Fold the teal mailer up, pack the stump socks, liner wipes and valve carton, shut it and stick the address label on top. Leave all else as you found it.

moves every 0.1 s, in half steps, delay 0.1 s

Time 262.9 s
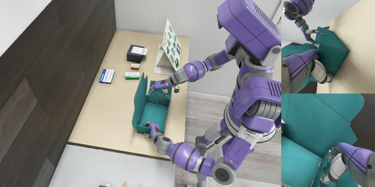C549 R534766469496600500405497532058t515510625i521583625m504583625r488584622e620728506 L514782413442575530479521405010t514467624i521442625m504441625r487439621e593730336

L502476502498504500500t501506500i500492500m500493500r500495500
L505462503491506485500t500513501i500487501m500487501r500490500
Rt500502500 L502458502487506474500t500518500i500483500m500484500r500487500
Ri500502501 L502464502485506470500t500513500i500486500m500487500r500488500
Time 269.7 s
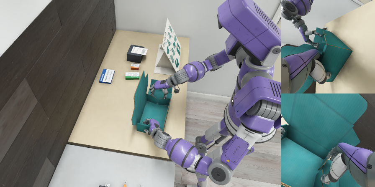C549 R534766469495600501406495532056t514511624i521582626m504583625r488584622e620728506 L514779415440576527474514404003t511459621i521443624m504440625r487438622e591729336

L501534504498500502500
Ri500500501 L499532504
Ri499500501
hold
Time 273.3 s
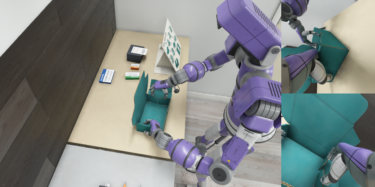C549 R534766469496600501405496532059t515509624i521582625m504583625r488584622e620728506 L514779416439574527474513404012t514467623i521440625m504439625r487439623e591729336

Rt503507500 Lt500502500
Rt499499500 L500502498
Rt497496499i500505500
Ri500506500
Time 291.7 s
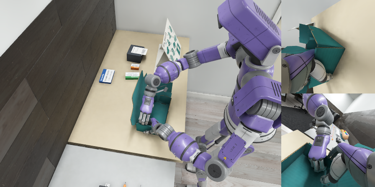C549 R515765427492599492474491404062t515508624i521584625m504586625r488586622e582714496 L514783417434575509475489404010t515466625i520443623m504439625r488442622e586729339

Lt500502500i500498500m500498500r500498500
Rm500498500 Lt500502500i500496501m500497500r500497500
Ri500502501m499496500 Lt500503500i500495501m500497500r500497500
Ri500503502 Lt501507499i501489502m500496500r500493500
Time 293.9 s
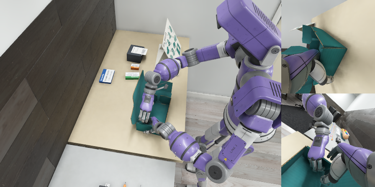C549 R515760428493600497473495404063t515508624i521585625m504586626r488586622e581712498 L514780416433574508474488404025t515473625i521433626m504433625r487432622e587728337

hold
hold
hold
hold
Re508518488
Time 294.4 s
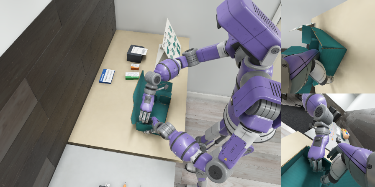C549 R515760428494600497473495404063t515508624i521585625m504586626r488586622e581712498 L515780417433574508474488404025t515473625i521433626m504433625r487432622e587729337

Re518534475
Re520540466 L500502498
Re522538462
Re521536458
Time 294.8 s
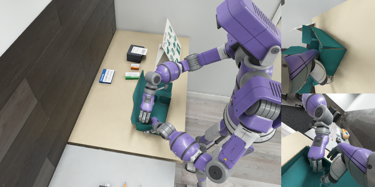C549 R515761428494600496473495404063t515508624i521585625m504586626r488586622e585720491 L515780416433574508474488404025t515473625i521433626m504433625r487432622e587729337

Re517530458
hold
hold
hold
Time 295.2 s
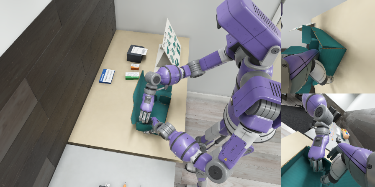C549 R515761428494600496473495404063t515508624i521585625m504586626r488586622e587723486 L515780416433574508474488404025t515473625i521433626m504433625r487432622e587728337

R505496505t500502501m500499500r500499500
R521472529t500506501i500495500m500495500r500495500 Lt500503500i500497500m500497500r500497500
R539446552500502500500t500506500
R543440563496512501500i500495500m500495500r500495500e544504555
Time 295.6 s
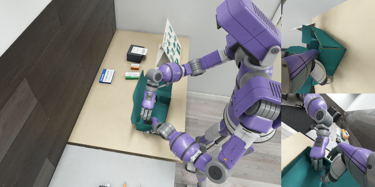C549 R520754433493600497473495404054t515513625i521582625m504582626r488582622e590723492 L514780416433574508474488404029t515475625i521431626m504431625r487430622e587729337

R540448566494522503500t500503500i500496500m500496500r500497500e554508552 L500498502500500498500i500499500m500499500
R534464569494530503500t500508499i500495499m500497499 L500486500498500486500t500506500i500494500m500494500r500494500
R531478576494534503500t500501500i500498500m500498500r500499500 L500472498497498472500t500508500i500492500m500492500r500492500
R528490580492536503500t500507499i500495499m500497499 L500464498496498466500
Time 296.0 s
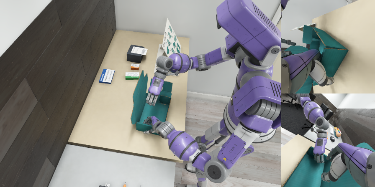C549 R528745449489599494453490412044t515518624i521577625m504578625r488579622e604725504 L515777416441581507474489404040t515481625i521426626m504425625r487425622e584727337

R528498582492536503500t500497500i500501500m500500501 L500464500496498464500
R528500582492536503500m500501500 L500464500496498464500
R529502584492536503500i500503501e584498528 L500464500498498464500
R529502582492536503500 L500468498498498464500
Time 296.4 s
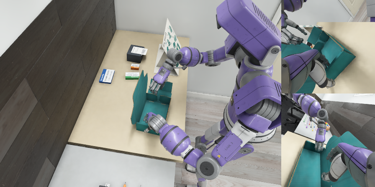C549 R534745467484598492432483429046t515516624i521578625m504578625r488579622e622725512 L516770416465593504473494404046t515484625i521423626m504422625r487422622e575723340

R529502584495536505500 L498468498496500464500
R529502584495536505500 L498468498496500464500
R531502586494536503500 L499470492496498466500
R531502584494536503500e572494496 L501488471497498472500
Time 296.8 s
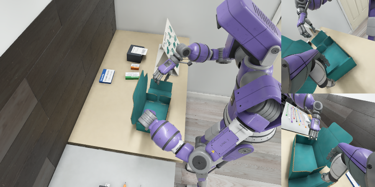C549 R540745486479597492416477451047t515516624i521578626m504578625r488579622e640722516 L517763415490600501473499404046t515484625i521423626m504422625r487422622e566718344

R530508580493536505500e568500482 L502506455498498478500
R523536565493532505500e556510470 L502524465
R512566547496526503500e538520461 L502534487
R502590522498516500500 L502524500
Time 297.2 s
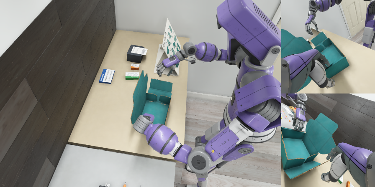C549 R545752501473596493407472474047t515516624i521578626m504578625r488579622e652724510 L517765409500600502473502404046t515484625i521423626m504423624r487422622e566718343

R494596501
R493562493 L499518496496500499500i500499500m500498502
R495520497 Li500498500
Lm499497503
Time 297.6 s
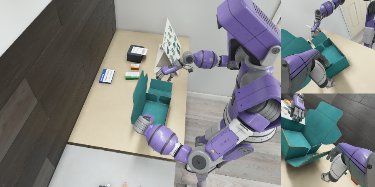C549 R544765501473596493407472476047t515516624i521578626m504578625r488579622e652727506 L517766409501600503473503404046t515484625i521423625m504424624r487422622e566718343

R500500500
R497498494500498500500
R488496468499486504500 Lm499496503
R480494441497472509500 Li499498500
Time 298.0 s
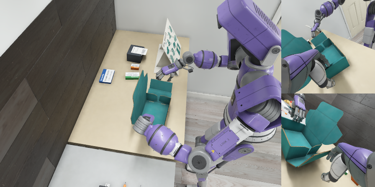C549 R543765498472596492408471472047t515516624i521578626m504578625r488579622e652726506 L517766409500600503473503404046t515484625i521423625m504424624r487422622e566718343

R478492431497464509500 Lm499496504
R479492435497464507500e466500512 Li500498500m500495504
R479494451499464506500
R480496465503464506500
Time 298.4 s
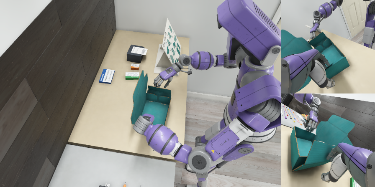C549 R539763484470594483421466449047t515516624i521578626m504578625r488579622e644726509 L517765409500600503473503404047t515484625i521421625m504424624r487422622e566717343

R481498473505464505500 Li500501500m499494504
R481498471505464505500
R478502469505466505500 Lm499493504
R477510463507464505500
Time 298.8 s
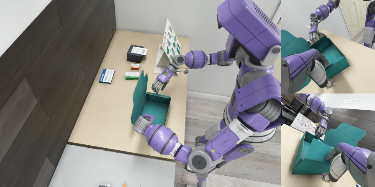C549 R535763477471593479439465429046t515516624i521576625m504578625r488579622e634725512 L517765409500600503473503404046t515484625i521422625m504424625r487422622e566717343

R475524462508466509500 Lm499492504
R476534466510468510500
R483534474517476507500
R489530484529484503500i501501499
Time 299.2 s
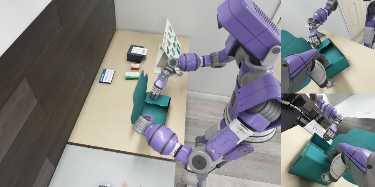C549 R531769470470593480460469414047t515516624i521578626m504578625r488579622e624727509 L517765409500600503473503404047t515484625i521422625m504423625r487422622e566717343

R492526491535490502500 Lm499492503
R495524495535490502500
R495526495535490504500 Lm498492503
R495526497532492507500t500503500i500501501m500497500r500497500
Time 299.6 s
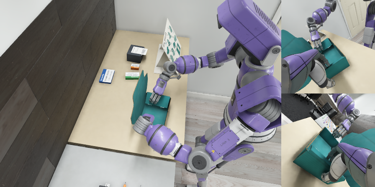C549 R530775469469595503468492406048t515515624i522579624m504578625r488579622e620726509 L517765409500600503473503404047t515484625i521422625m504423625r487422622e566717343

R496518503516496511500t500505500m500495500r500495500
R499506508499498516500r500495500
R502504510491500518500t500505500i499496500m500499500
R499504508491500518500t501518497i499488499m500496499 Lm499492503
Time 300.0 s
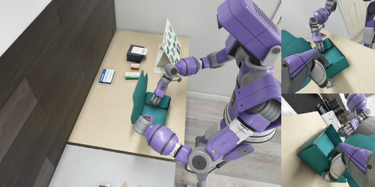C549 R530777470459591506470493405044t515519624i521580625m504575625r488573622e624727509 L517765409500600503473503404047t515484625i521422625m504423625r487422622e566717343

R499504508491500518500t503530491i499481496m500491497
R501504508491498518500t503532489i500481495m500491497
R501504504491498518500t503531489i500483496m500490498r500499500
R500502500491498518500i500485496m500492499r500494500 Lm499491504
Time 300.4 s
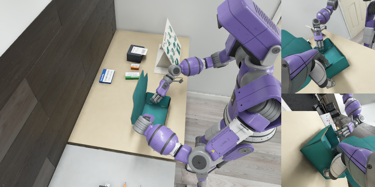C549 R530778473447585501472483405021t516532622i521568624m504567623r488573622e630727510 L517765409500600503473503404047t515484625i521422625m504423625r487422622e566717343

R498502500494500511500t503526490i499483496m500492499r500493500
R498504500t503527489i499482495m501490497r500493500 Lm499490504
R498506500498500500500t503527489m501489497r500495500
R498506502500500502500i499482494m501489496
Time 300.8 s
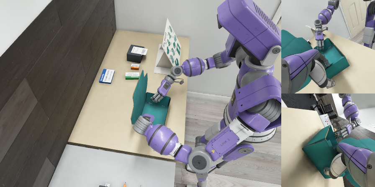C549 R530778473443582499473480406015t514535622i521565624m504565624r488565622e632727510 L517765409500600503473503404047t515484625i521422625m504422625r487422622e566717343

R498510500512502508500m500489496r500494498
R496512499521502515500r500493498
R498512498517502515500t505522490m500489495
R498510498506502513500
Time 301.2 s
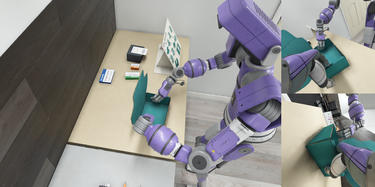C549 R530779474436576508474488404010t514538621i520563624m504563624r487563622e635727509 L517765409500600503473503404047t515484625i521422625m504422625r487422622e566717343

R498508500490502510500 Lm499491503
R496508501479500508500
R496510499496500501500t506521491i500487495r501494498
R495510497521500494500
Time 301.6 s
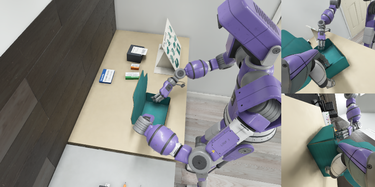C549 R530779474432573504474481405009t513539621i520562624m504563624r487564622e636727509 L517765409500600503473503404047t515484625i521422625m504422625r487422622e566717343

R495516495529500493500
R495522495525500492500
R495528497517500493500t506520492i500490497r500497499
R497530496509500494500t505522490i500491497m500496499r500499500
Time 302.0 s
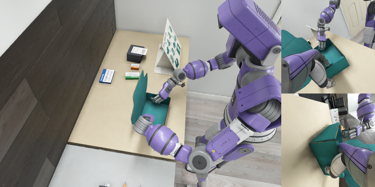C549 R530780474435573518473500404004t513539621i521558622m504558622r488559620e635728508 L517765409500600503473503404047t515484625i521422625m504422625r487422622e566717343

R497526496t505525489i500489497m500495500r500498500
R498526498
R498530498m501494499r500497499
R498536498t506523490i499490496m501495498 Lm500491503
